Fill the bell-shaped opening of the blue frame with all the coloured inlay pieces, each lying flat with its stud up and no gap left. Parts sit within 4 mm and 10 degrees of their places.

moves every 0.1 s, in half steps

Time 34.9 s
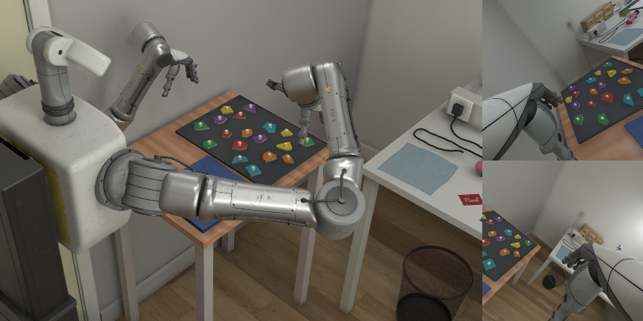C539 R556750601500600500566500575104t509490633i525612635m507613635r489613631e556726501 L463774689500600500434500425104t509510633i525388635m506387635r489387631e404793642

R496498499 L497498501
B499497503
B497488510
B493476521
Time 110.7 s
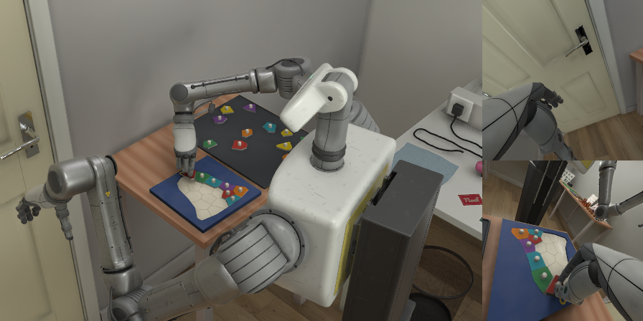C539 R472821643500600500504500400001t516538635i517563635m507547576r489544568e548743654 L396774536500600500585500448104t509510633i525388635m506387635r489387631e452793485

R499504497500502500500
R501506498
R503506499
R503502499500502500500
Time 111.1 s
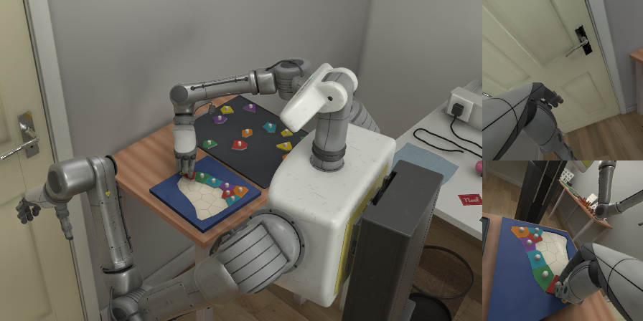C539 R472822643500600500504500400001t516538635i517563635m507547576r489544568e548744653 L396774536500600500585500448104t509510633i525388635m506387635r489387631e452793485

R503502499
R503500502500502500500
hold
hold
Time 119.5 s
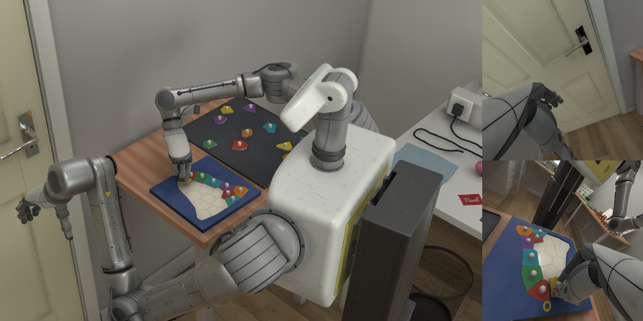C539 R468820637500600500529500404001t516538635i517563636m507547577r489544568e539744650 L396774536500600500585500448104t509510633i525388635m506387635r489387631e452793485

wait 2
R499500497500502500500
R499502497500504500500
R501504498500504500500
R501506498
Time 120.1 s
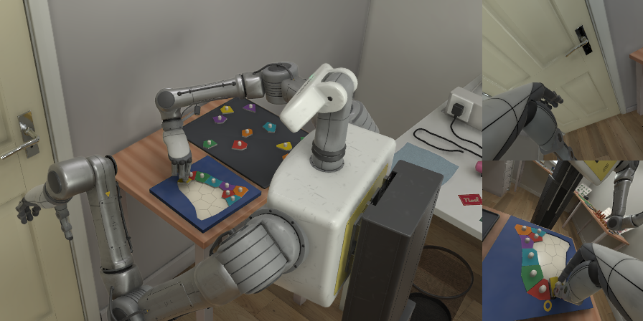C539 R468821637500600500527500404001t516538635i517563636m507547577r489544568e539745650 L396774536500600500585500448104t509510633i525388635m506387635r489387631e452793485

R500504500
R500504500500498500500
R499502502
R499500502500498500500
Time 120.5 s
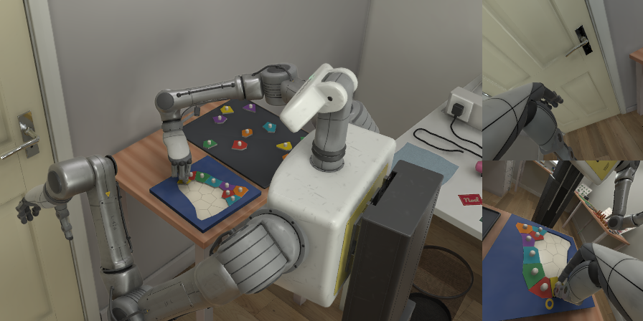C539 R467823637500600500528500404001t516538635i517563636m507547577r489544568e538746649 L396774536500600500585500448104t509510633i525388635m506387635r489387631e452793485

R500498500
hold
hold
R501496498t500502500i500499500
Rt500501500i500500501
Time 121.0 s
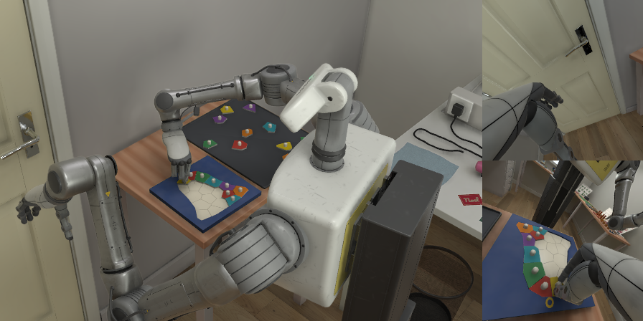C539 R467823637500600500528500404002t516538635i517563636m507547577r489544568e538746649 L396774536500600500585500448104t509510633i525388635m506387635r489387631e452793485

Rt500499500i500501500
hold
R501496498t500498500i500501499
R501494498i500502500
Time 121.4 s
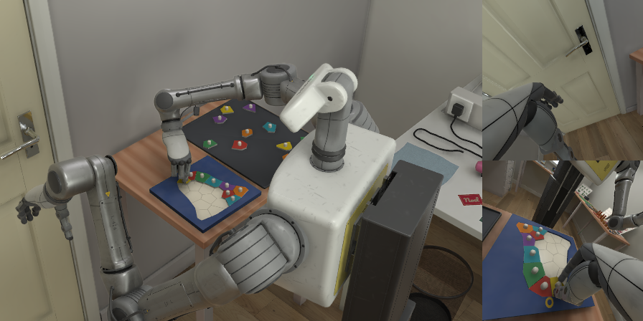C539 R467822637500600500528500404004t516536635i517564636m507547577r489544568e538746649 L396774536500600500585500448104t509510633i525388635m506387635r489387631e452793485

R501482498t499496500i499505500
R506468499m500500502r500500502
R521462504502506501500
R541466510500514500500i500501500m500500502r500500502
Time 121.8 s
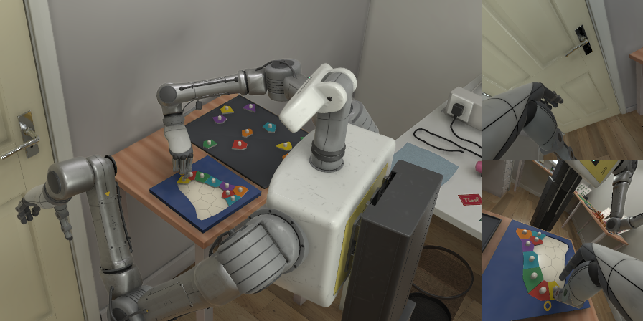C539 R469817638500600501525501403009t516532635i516568636m507547579r489544570e541743651 L396774536500600500585500448104t509510633i525388635m506387635r489387631e452793485

R557476519500526500500m500500502r500500502
R562484522500538500500e579478526
R562492522500554500500e594474524
R562496522499568502500
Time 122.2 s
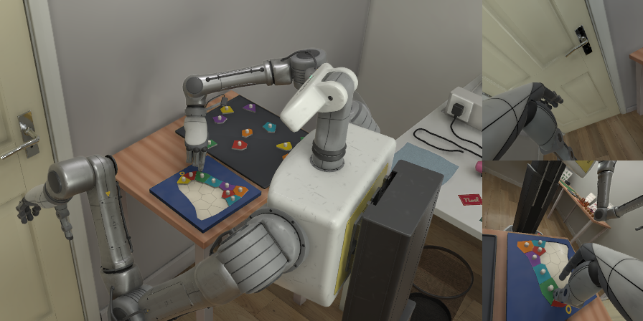C539 R482814643500600501494501400009t516532635i517568636m507547580r489543571e559738657 L396774536500600500585500448104t509510633i525388635m506387635r489387631e452793485

R563498520497578501500
R565496522497586501500
R565498522500592500500
R563498520502594501500e614440491
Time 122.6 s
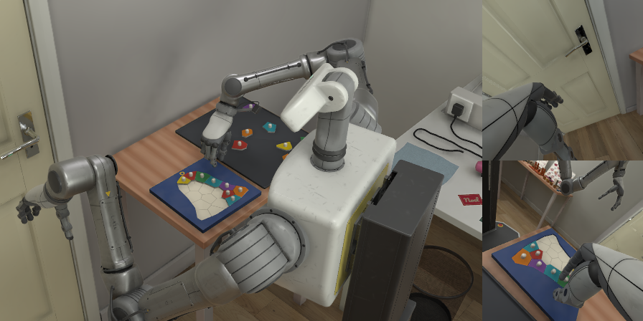C539 R495814648501600501437501422009t516532635i517568636m507547580r489543571e584730659 L396774536500600500585500448104t509510633i525388635m506387635r489387631e452793485

R563500520501592503500e598434486
R560500521501588503500
R554498519499582502500
R549498513499574502500e570488477
